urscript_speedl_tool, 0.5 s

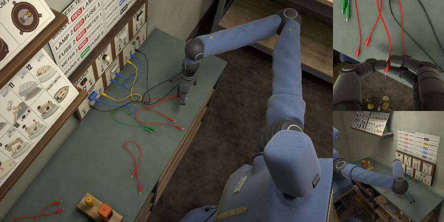R 181 1400 851, -4 100 -6, 8 7 99, 4, tips 0 -15 158, 15 12 160, -15 11 160. Base. Camera 1489, 6 87 48, 100 -7 0

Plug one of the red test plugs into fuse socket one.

speedl(in_tool([0.104, 0.014, -0.183, 0.30, 0.26, 1.08]), a=5)
rq_move(255)
set_thumb([0.000, 0.000, 0.000])
set_index([0.000, 0.000, 0.000])
set_middle([0.000, 0.000, 0.000])
set_base([0.000, 0.000, 0.000])
